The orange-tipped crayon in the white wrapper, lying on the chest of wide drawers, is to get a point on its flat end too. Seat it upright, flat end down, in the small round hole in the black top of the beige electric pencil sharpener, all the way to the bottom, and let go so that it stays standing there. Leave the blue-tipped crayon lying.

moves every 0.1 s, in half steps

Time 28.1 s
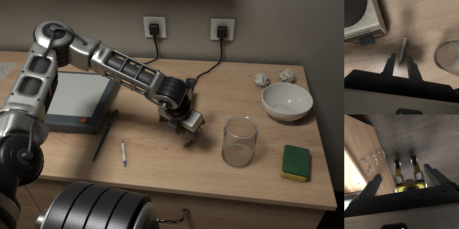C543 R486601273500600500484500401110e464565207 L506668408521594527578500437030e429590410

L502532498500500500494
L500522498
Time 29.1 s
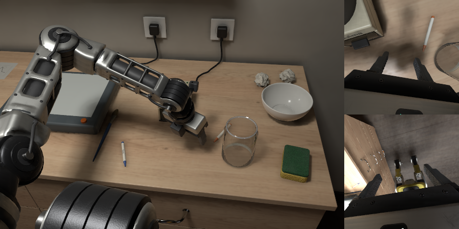C543 R486601273500600500484500401110e464565207 L509669409522594526577500436066e431593411

L554478527500520500500
L561496532500522500500
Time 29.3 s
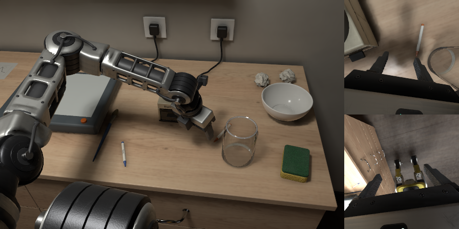C543 R486601273500600500484500401110e464565207 L515667412524594524571500430066e433596411

L559510530500522500500
L541520521500514500500
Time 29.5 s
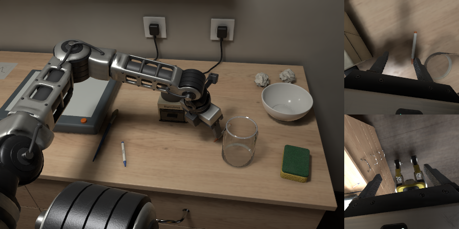C543 R486601273500600500484500401110e464565207 L521668415525594522566500425066e436602411

L524524511
L511520505
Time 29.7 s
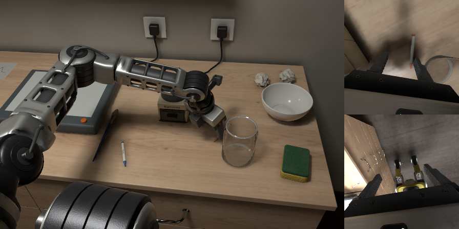C543 R486601273500600500484500401110e464565207 L523671416525594522566500424066e438605411

L505514503
hold
